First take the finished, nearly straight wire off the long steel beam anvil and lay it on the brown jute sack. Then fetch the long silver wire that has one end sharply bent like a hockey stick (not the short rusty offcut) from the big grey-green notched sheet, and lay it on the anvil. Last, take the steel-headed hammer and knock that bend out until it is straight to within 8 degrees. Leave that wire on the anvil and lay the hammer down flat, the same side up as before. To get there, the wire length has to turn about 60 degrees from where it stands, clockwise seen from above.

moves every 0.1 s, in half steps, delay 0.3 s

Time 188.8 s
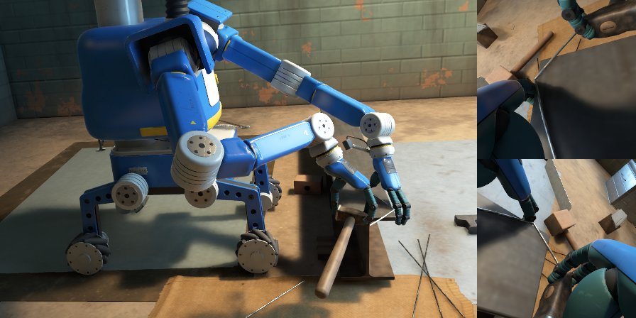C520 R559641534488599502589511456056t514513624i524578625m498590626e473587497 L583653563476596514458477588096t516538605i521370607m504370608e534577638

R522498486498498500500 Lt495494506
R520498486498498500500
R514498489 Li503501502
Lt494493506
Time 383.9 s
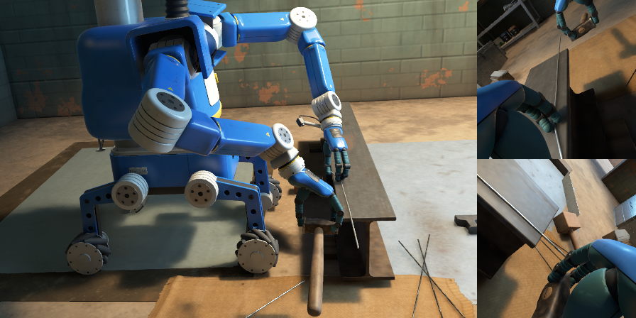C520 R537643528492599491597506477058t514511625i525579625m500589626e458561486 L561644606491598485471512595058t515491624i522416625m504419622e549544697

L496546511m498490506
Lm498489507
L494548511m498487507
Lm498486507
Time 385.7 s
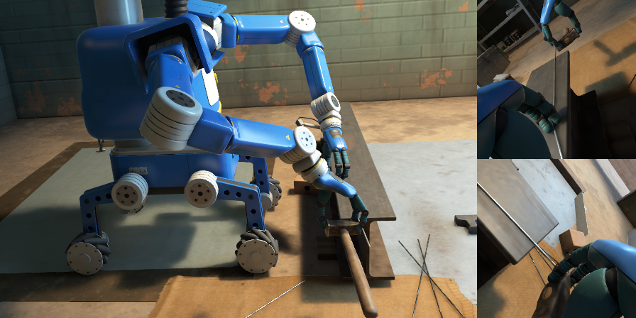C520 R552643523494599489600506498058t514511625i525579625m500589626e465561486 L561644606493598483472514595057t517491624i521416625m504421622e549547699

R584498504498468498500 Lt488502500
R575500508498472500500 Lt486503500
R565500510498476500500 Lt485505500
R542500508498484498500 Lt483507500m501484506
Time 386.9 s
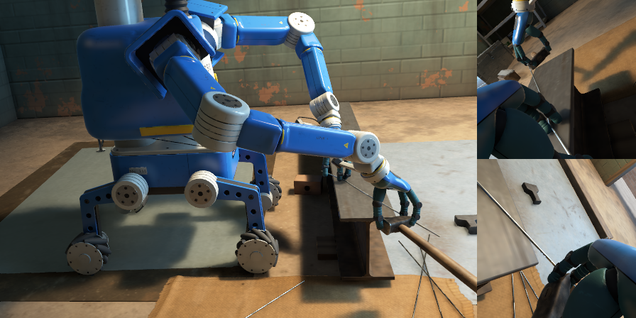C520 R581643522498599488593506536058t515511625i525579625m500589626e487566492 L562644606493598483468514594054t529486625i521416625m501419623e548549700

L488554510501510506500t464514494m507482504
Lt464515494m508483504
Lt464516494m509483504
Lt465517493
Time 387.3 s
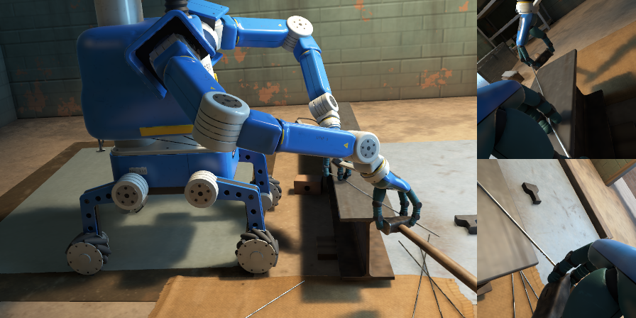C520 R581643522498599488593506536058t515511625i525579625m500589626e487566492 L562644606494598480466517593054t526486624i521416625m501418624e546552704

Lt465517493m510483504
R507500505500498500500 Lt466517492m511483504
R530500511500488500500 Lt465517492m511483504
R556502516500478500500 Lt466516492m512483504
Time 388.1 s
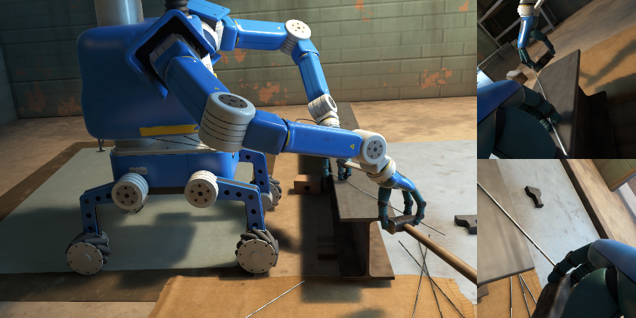C520 R586643523498599488590506543058t515511625i525579625m500589626e491567495 L563644607495597478464519591060t524492625i521416625m503417624e545555706

L483548497t504468503i499519498m497510500
R501502504 L483548497t504454498i499527495m496517499
L482550501t501460494m498517499
L483552507t498472492i500521497m499518499
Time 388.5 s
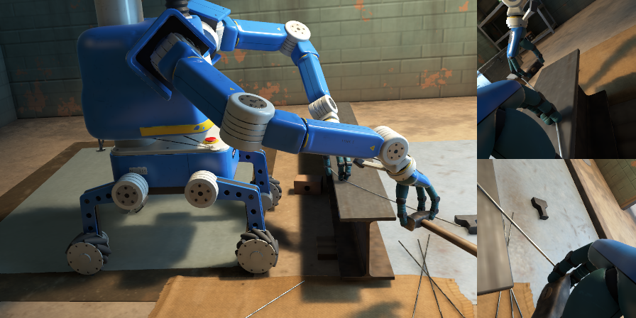C520 R595643527501599488584506554058t515511625i525579625m499589626e500569500 L563645608496597476466521592077t512504622i522416625m508408624e544556707

L484554511t495486495i500512499m500513500
Lt493499498i501505500m500508501
Lt492508501i501500501m501505502
Lt491514502i501496501m501503502
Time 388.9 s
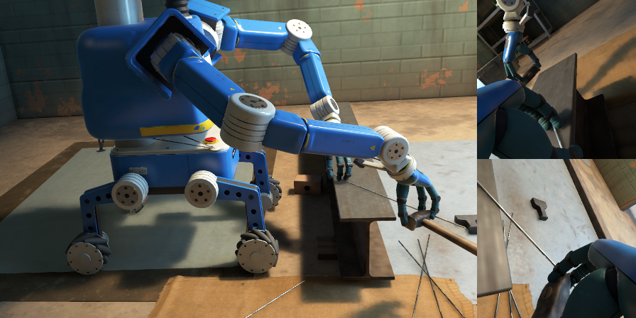C520 R596643527501599488584505554058t515511625i525579625m499589626e500569500 L563645606494597475470522593034t524469623i520425624m504415623e546554704

R500500498 Lt492515502i501495502m501502502
L486554511t493513501i501495501
Li501495501m501503502
R500502500 Lt494508500i501495501
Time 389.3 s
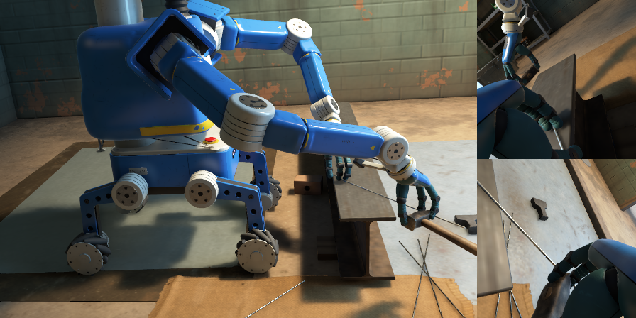C520 R595643527501599488584506554058t515511625i525579625m500589626e500569500 L563645606494597476471522593039t523473623i520424624m504415623e546554704

Lt494508501i501494502m500502503
hold
R489500498500504500500
R466500490500514500500
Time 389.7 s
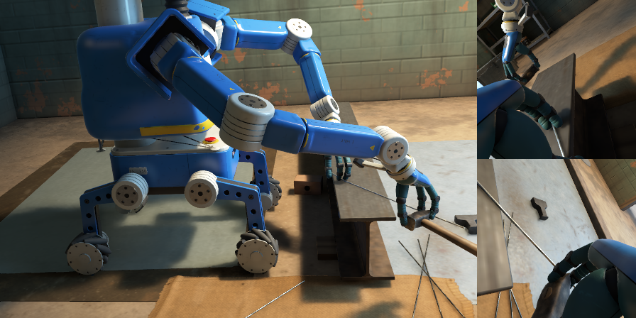C520 R595643527501599488584506554058t515511625i525579625m500589626e500569500 L563645606494597476470521593049t521483624i520423624m504413623e546554704

R442500483498524498500
R426502477498530498500
R419502481500532500500 Li501495501m500503502
R412502484500534500500
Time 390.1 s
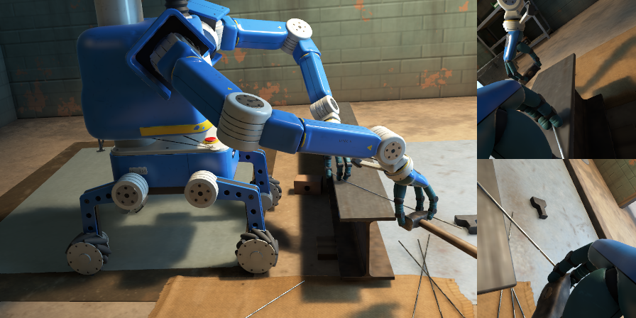C520 R593643526500599489586506551058t514511625i525579625m499589626e497568498 L562645606494597476470522593055t520487625i520422624m504413623e546554705

R404502490500536500500
R402502496498538500500
R403502502498538502500
R404502508498538502500
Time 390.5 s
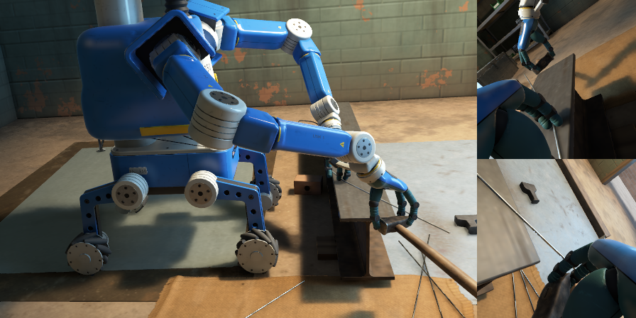C520 R577642522499599488595505531058t514511625i525579625m499589626e484564491 L563645606494597476471522593058t517489625i520421625m504413623e546554705

R408502511500536500500
R414502516500534500500
R423502521498532500500e467492496
R429502524498528502500e475496499
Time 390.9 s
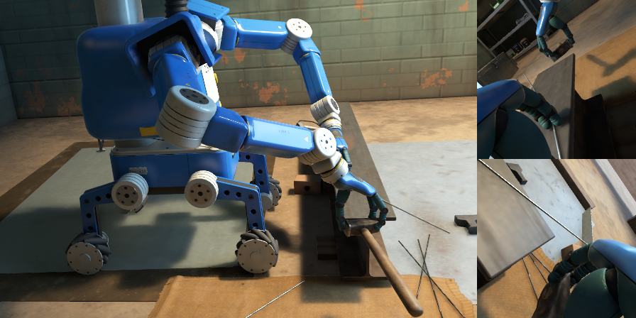C520 R558642522496599489600505507058t514511625i525579625m499589626e470561487 L563645606494597476471522593058t517489625i520420625m504413623e546554704

R446502518498522502500
hold
hold
R500502502
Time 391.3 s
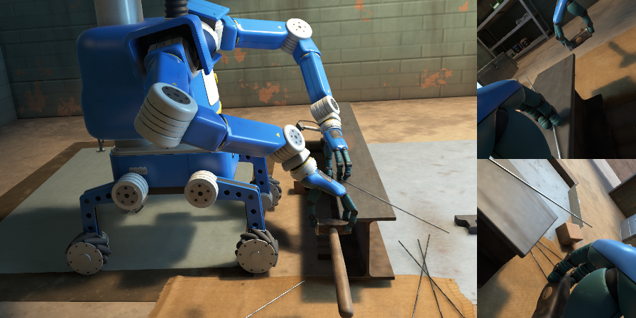C520 R542642525494599490599505485058t514511625i525579625m499589626e461559485 L563645607494597476471522593058t517489625i520420625m504413623e546554704

hold
L487550505
L487540505516500509500
L486526503518500511500
L488514500523500512500
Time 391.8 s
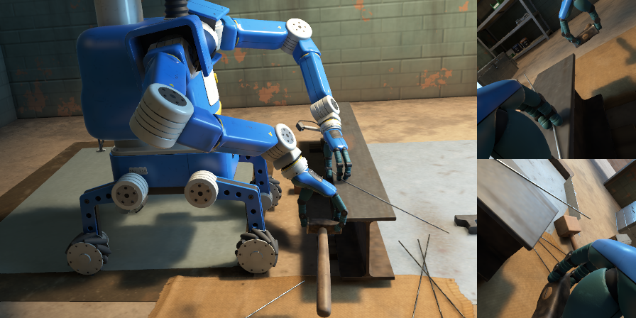C520 R539642526493599491598505480058t514511625i525579625m499589626e460559485 L563645607495597476471522593058t517489625i520420625m504413623e546554704

L489504498525502512500t499499499i500499500
L489500498527502511500t500495499i500503500m501506502
L492500500524502510500t499501500i500499500m502504502
L494502503m502504502
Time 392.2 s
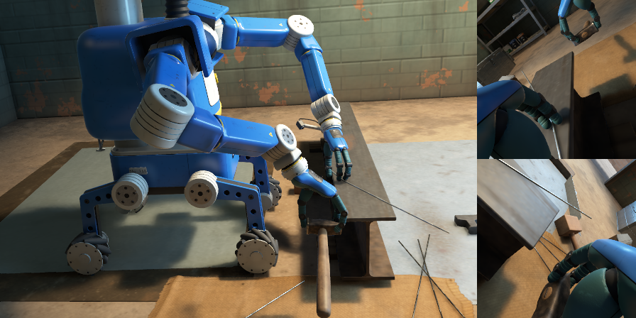C520 R539643526492599491598506480058t514511625i525579625m499589626e460559485 L562644607492598480470517594060t516489625i521417625m503412623e548549701

hold
L494508503505500503500t500502500m501504501
L496510503
Lm500504500
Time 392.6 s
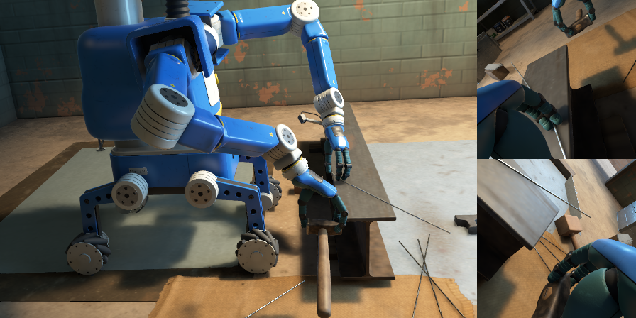C520 R539643526492599491598506480058t514511625i525579625m499589626e460559485 L562642606488599492470504595059t515489625i521417625m504414625e551536689

R500498500 Lm500504500
hold
L497510505502502500500m499504500
L497510505500504500500
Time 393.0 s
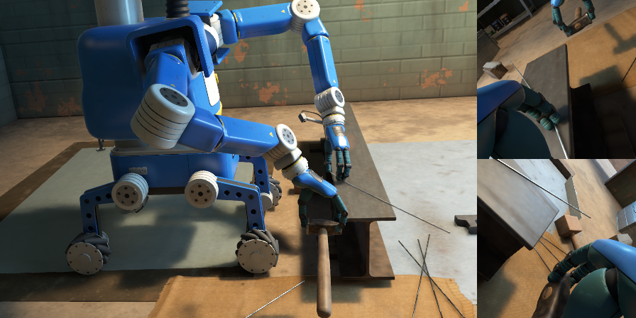C520 R539643526492599491598506480058t514511625i525579625m499589626e460559485 L562642606487599493470503595060t515491625i521416625m505415626e551535688

L499508506500510500500m499504500
L503508506500518502500
L507508507502524502500
L509506506502530502500
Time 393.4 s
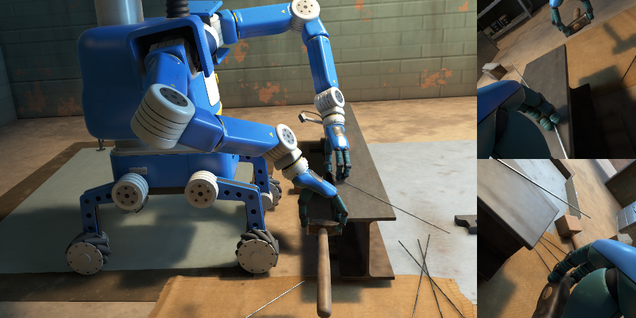C520 R539643526492599491598506480058t514511625i525579625m499589626e460559485 L562642606488599493472503596060t515491625i521416625m504415625e551535688

L511506506502532502500
L511506506502534500500
L513506506502532500500t494500499m500500501
L515506505502530500500t490500499m501499501
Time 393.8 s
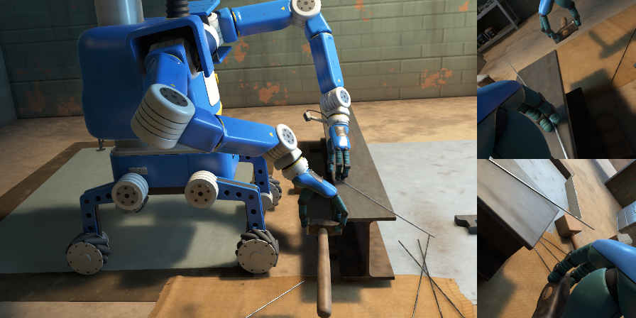C520 R539643526492599491598506480058t514511625i525579625m499589626e460559485 L563642607486599495486504599059t517491625i521416625m504417625e552529679

L515506505502526500500
L507506503502522500500t492500500m501498501
Lt494501500
L502506502500506500500m500497501
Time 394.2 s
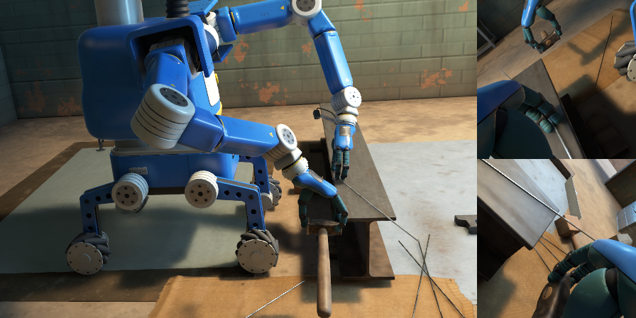C520 R539643526492599491598506480058t514511625i525579625m499589626e460559485 L565642608485599497506504600058t518490624i521416625m504418625e551527670

L500506502
Lt499500500m499496500
Lt500501500
hold
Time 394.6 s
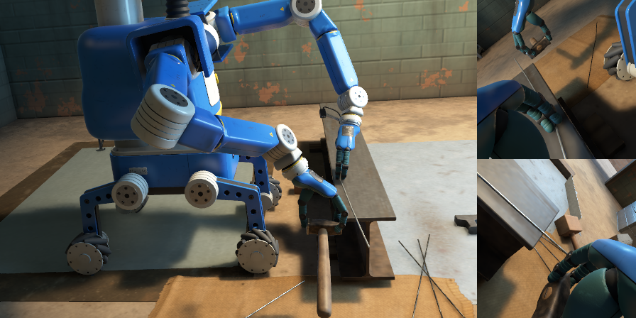C520 R539643526492599491598506480058t514511625i525579625m499589626e460559485 L566642608485599499515503599059t511491624i521416625m505418626e551528666

Lt501501500m500498500
Lt502501500
L498500502500500498500
L499494504t503501500
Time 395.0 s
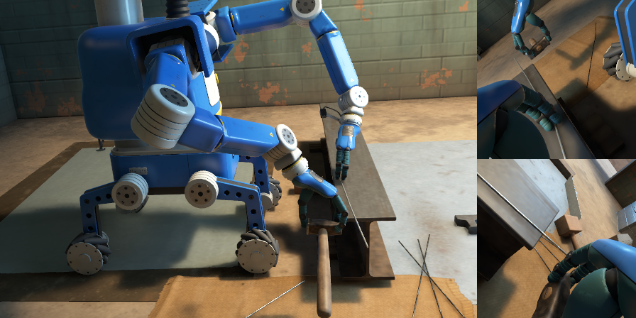C520 R539643526492599491598506480058t514511625i525579625m499589626e460559485 L566642608485599499516503599060t512491624i521416625m504415625e551528666

L498490502500494500500e501498516
L496488499499486504500t502500500m500501500e502502524
L493494493500478510500e503510528
L490496490498474513500
L489500486496470513500t500499500m500501500
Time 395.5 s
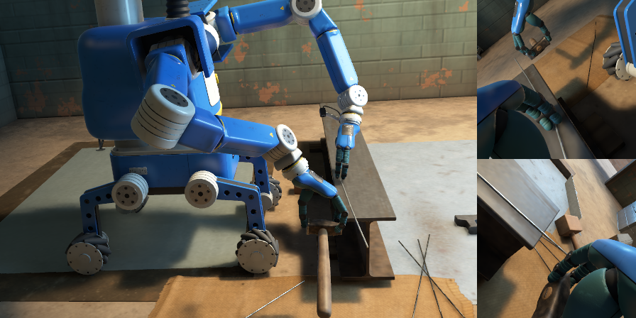C520 R539643526492599491598506480058t514511625i525579625m499589626e460559485 L566641608485599500515503599061t514491624i521416625m504414625e551527667

L487500486494470511500
L487502486492470512500
L487502486492470512500
L485504487490470512500
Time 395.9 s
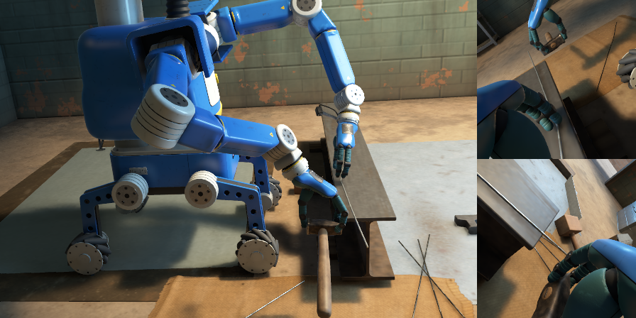C520 R539643526492599491598506480058t514511625i525579625m499589626e460559485 L564640606479598496498504600061t515491624i521416625m504415625e552528673

L485504487488472510500
L488506488485472509500
L490506490485474507500
L493504493489482504500
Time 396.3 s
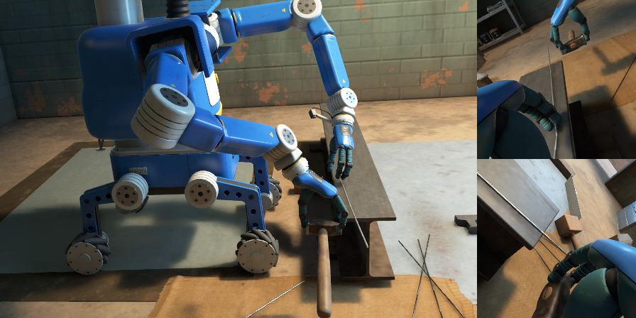C520 R539643526492599491598506480058t514511625i525579625m499589626e460559485 L561640603473595486477508597060t515491624i521416625m504415625e552533680

L496502499494492501500
hold
hold
hold
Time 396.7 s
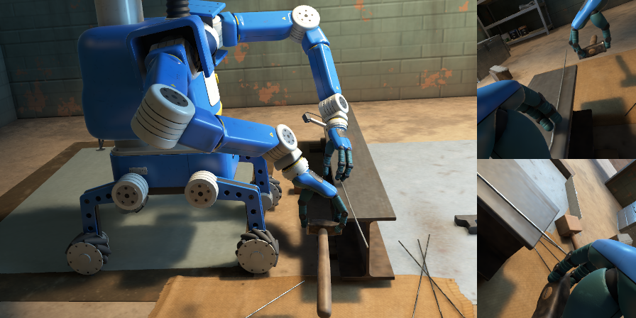C520 R539643526492599491598506480058t514511625i525579625m499589626e460559485 L559641600471592473461514591060t515491624i521416625m504415625e551543692

L500502500
L498508500
L498512500
L498514500
L500512500
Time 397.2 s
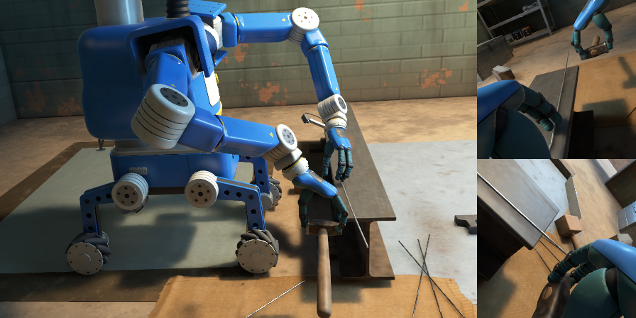C520 R539643526492599491598506480058t514511625i525579625m499589626e460559485 L560641600472592472461515591060t515491624i521416625m504415625e550544693

hold
L496508503
L493506503
L491506504
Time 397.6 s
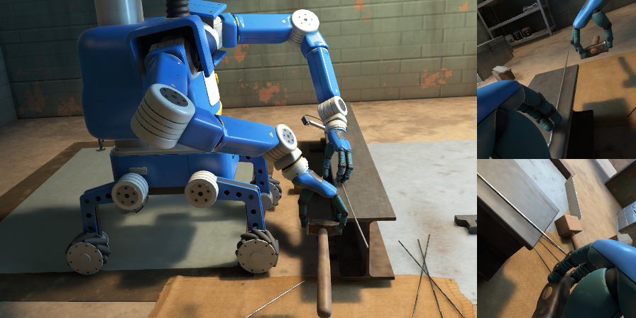C520 R539643526492599491598506480058t514511625i525579625m499589626e460559485 L560642600472592472461516591060t515491624i521416625m504416625e550546693

L488508502
L488508502
L488506502
L488506502m499502501
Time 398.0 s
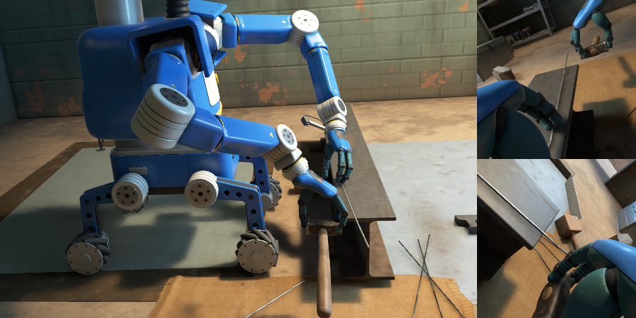C520 R539643526492599491598506480058t514511625i525579625m499589626e460559485 L559643600472592472461516590060t515491624i521416625m504415625e550546694

L488506502
L490506502m500503501
hold
L492508501
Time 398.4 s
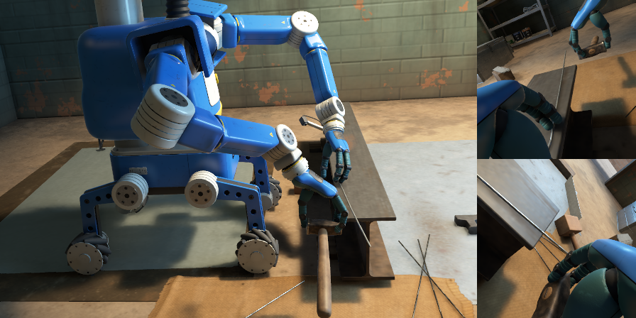C520 R539643526492599491598506480058t514511625i525579625m499589626e460559485 L558643600472592471460516590061t515491624i521416625m504414625e550547695

Lm500503500
Lm500504500
hold
hold
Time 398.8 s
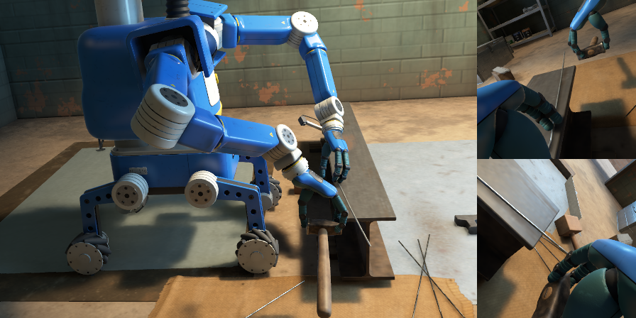C520 R539643526492599491598506480058t514511625i525579625m499589626e460559485 L557642600472592471460516590060t515491624i521416625m504414625e550547695

hold
hold
hold
L496502503
